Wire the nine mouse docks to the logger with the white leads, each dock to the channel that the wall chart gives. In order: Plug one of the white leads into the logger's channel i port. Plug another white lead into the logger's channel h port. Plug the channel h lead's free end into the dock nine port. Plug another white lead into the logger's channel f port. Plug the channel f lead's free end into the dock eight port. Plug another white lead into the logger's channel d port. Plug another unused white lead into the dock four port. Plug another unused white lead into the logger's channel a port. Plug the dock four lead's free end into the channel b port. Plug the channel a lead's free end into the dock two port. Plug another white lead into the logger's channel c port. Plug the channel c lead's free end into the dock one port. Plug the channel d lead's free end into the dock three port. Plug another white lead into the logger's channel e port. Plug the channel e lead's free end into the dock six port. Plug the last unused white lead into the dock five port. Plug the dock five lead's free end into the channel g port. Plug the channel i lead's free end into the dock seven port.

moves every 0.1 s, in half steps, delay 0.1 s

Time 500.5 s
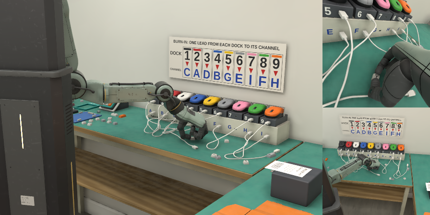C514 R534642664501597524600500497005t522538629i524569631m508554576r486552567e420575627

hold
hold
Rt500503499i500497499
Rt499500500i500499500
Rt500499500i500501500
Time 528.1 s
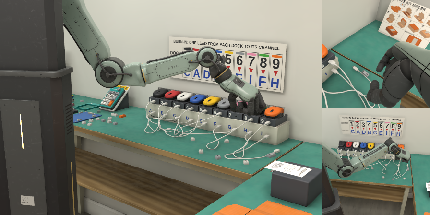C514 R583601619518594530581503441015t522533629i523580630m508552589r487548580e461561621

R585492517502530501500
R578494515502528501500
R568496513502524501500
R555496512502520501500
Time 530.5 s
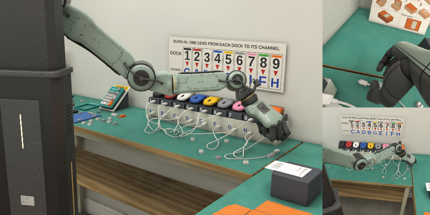C514 R605628623524593527563506423015t522533629i523580630m508552589r487548580e483570626

R499518502e502532501
Re502516501
R500500500
hold
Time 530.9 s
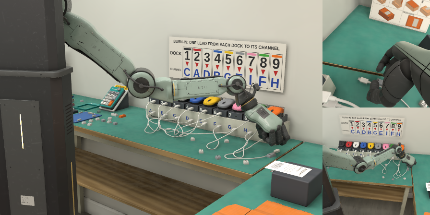C514 R605630623524593527563506423015t522533629i523580630m508552589r487548580e483574626

hold
hold
R506514509t500503500i500497500
R514530516t500505500i501495500
R517540518499500502500
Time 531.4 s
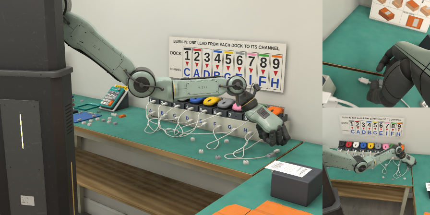C514 R606633624524593527563506423013t522534629i523579630m508552589r487548580e485571627

R517544518i500497500
R511536512
R502524504t500498499i500499499
R498512499t500501498i501496498m500500497r500501497
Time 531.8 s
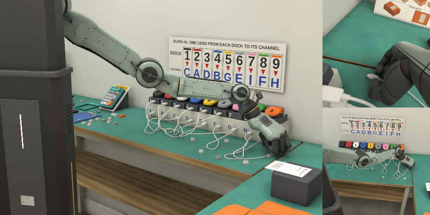C514 R609641627523593527563506423007t522538629i524575630m508552589r487548580e490564628

Rt500501500i500499500m500501500r500501500
Rt500499500m500500501r500500501
Rt500502500i500498500m500500499r500500499
Rt500499500i500501500m500500501r500499501
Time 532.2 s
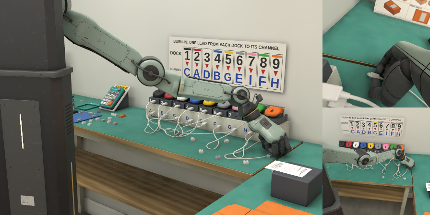C514 R609642627524593527563506423006t522538628i524573630m508552588r487548579e491564628

Rt500500501i500499501
Rt500503501i500497501
Rt500504500
Rt500505500i501495500
Rt500500499i500499500
R499500502t500507496i501493496m500500498r500501498
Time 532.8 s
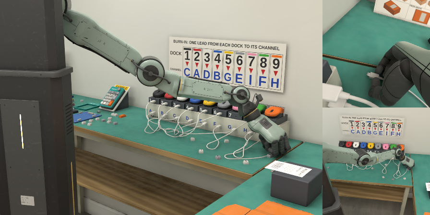C514 R609642627524593527563506423002t522541629i524570631m508552589r487548580e490564628

Rt502515492i503486492m500499496r500500496
Rt503520489i504482488
Rt502515493i503485491m500500496r500500496
Rt501512495i501488493m500500496r500500497
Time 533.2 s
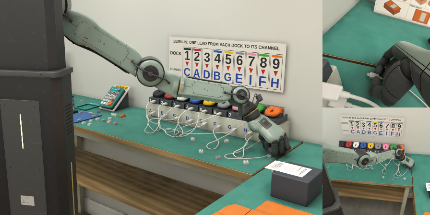C514 R609642627524593527563506423000t523542628i526570630m508552586r487548576e490564628

Rt500508497i500491496m500500496r500500497
Ri499491495m500500496r500500497
R500498500t501508496m500500496r500501497
R500492500
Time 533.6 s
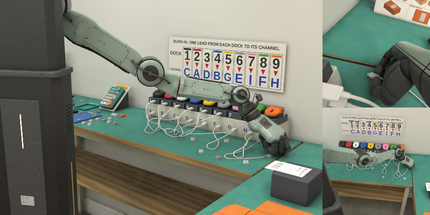C514 R609642627524593527563506423000t522542628i525570631m508552581r487548572e490564628

R500478500m500500497r500501497
R498458499498498499500
R498438499m500501498r500501497
R499416502498496496500t502510496i502489494r500501498
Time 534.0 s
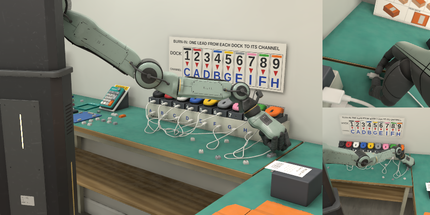C514 R609635627524593526564505423000t522542628i525570631m508552577r487550569e487568628

R498404503496496495500t502512495i502488493m500502499r500502499
R480414516495496497500t502514494i502486492
R464428529497494498500t502516492i503484490m500501499
R447452544498492499500t503518491i504482489
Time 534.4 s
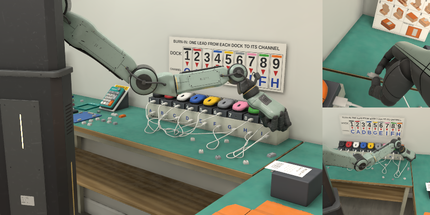C514 R606616629526593524566501425001t522542629i524570631m508554576r487552568e481575629

R430474557499492502500t503520489i504480487
R419492566499494502500
R417494570500492500500t503521489i504479487r500500499
R417498570502492501500
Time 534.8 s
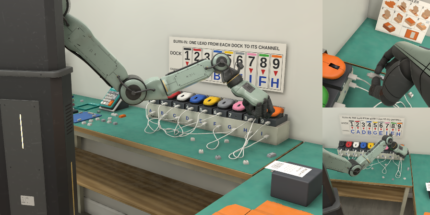C514 R588610644526593525570499429001t523542629i525569631m508554576r487552568e468586634

R417500570501494503500
R430516571
R449540574499500502500
R468552568498502499500
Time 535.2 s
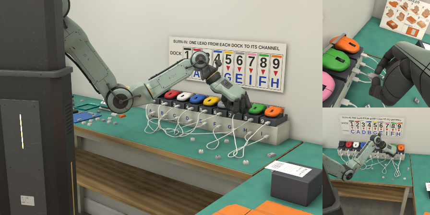C514 R574612657525593525572499430001t522542629i524569632m508554576r487552567e457593639

R486548551498504499500t503516492i503483489
R496532528500504500500t503512494i503486492m500500499
R498512511t502509496i501489493
hold
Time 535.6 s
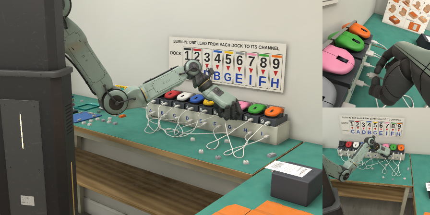C514 R571621666527593523570498428000t523542629i527569632m508554575r487552567e454593642

hold
Rm500500501
hold
R506498506502496501500
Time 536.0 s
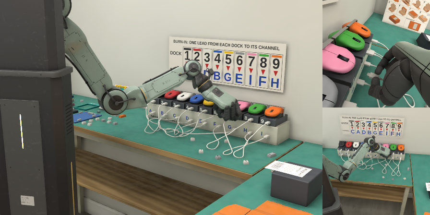C514 R571621666527593524570498428001t523541629i524569631m508554575r487552567e454594642

R515496517504492501500
R519496519504492498500
R512498515
R508500513
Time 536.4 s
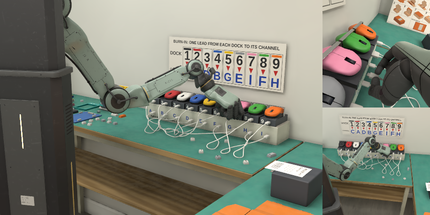C514 R574620670526593527573499432001t523541629i524569631m508554576r487552567e457592642

R506498509
R506500506
R506500506
Rt501511495i502489493
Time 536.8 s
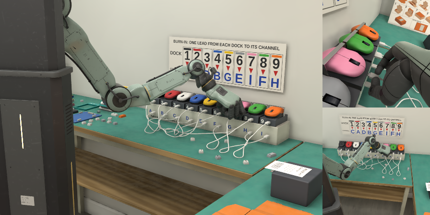C514 R575620671526593527573499432001t522541629i524569631m508554576r487552567e458591643

R501500506t502513494i503487492
R501500506t503515492i503485490
Rt504517491i504483489
Rt504519490i503480487
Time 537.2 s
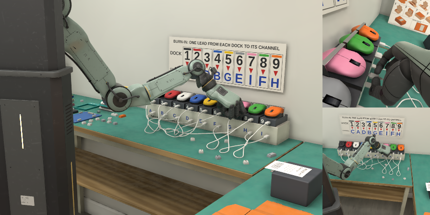C514 R576620671526593527573499432000t522542629i527569631m508554576r487552567e458591643

Rt504520489i502479486
hold
R502502504501502498500t504521488i504480486
R502502508501508496500
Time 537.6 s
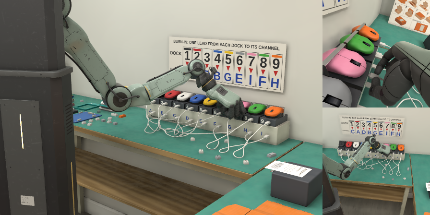C514 R576620671527592527572499431001t522542629i525569631m508554576r487552567e458591643

R502502511501508496500
R504502512
R507500514
R507500514500500500500
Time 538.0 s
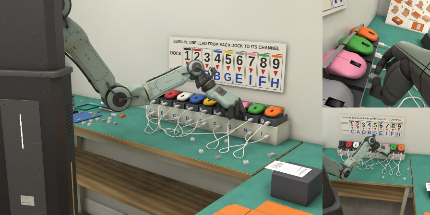C514 R576620672530592526570498428001t521542629i525569631m508554576r487552567e458591644

R506500513
R505500510
hold
hold
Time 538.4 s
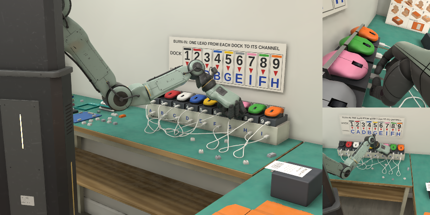C514 R576620672530592526569498428001t521542629i525569631m508554576r487552567e458591645

R502502508t504515493i502485491
R501502506t501504498i500495498
R499502504t500499500i500501500
R497502501
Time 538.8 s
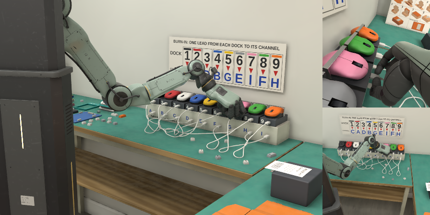C514 R576620672530592526570498428001t520542629i525570631m508554576r487552567e458591645

R497500501t500498500
R497498498i500501500
R497488498t500496500i500503500
R493478496t501493500i499508499m500499505r500498504
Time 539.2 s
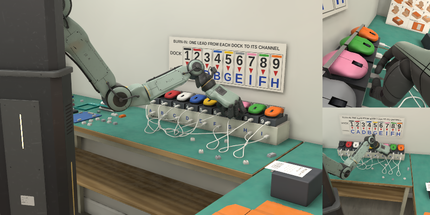C514 R576619672530592526570498429005t520540629i525572631m508554576r487552567e458591644

R482466484505490496500t501491500i498510499m500499507r500497507
R467462469509482494500t501490500i498511499m500500507r500497508
R445470457512482493500t501489501i498510500m500500507r500499507
R426480452510484495500t499489504i498510502m500500506r500500506
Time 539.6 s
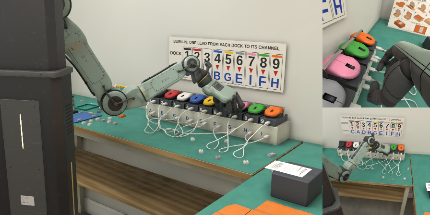C514 R569612667530589534577499436022t522528629i523584630m508553584r487548575e450596638

R417490451508486495500t498489510i498509508m500499506
R416496453507488497500t496494508i498506507
R416500453506490499500t497497505i498505507r500500501
R417500451506492499500t499498502
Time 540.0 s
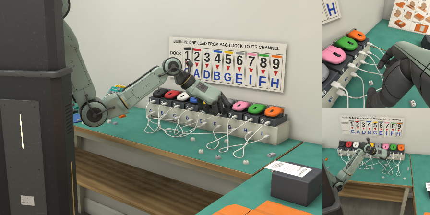C514 R548610655529586542582500443037t518518638i520595639m508552589r487549579e432604629

R419500452506492499500
R423500457504492498500t501499500
R441500466504492498500t501500500
R459500476503494499500
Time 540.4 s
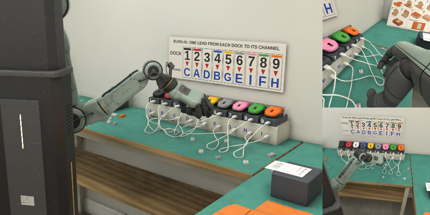C514 R534610647529584546585499448039t519517639i520596640m508552590r487548580e416607625

R479500489
hold
R500502500
hold
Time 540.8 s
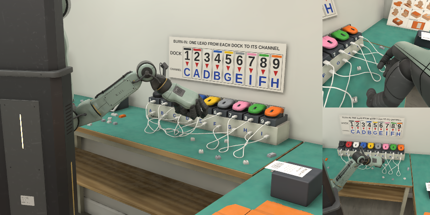C514 R532610646528584547586500449038t520517639i520596640m508552590r487548580e413607624

hold
hold
hold
hold
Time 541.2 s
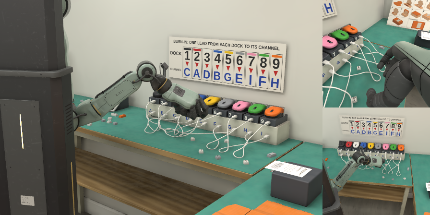C514 R532610646528584547586500449038t520517639i520596640m508552590r487548580e413607624

hold
hold
hold
hold
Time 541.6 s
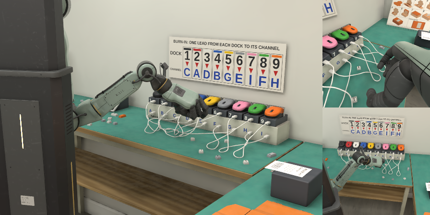C514 R532610646528584547586500449038t520517639i520596640m508552590r487548580e413607624

done
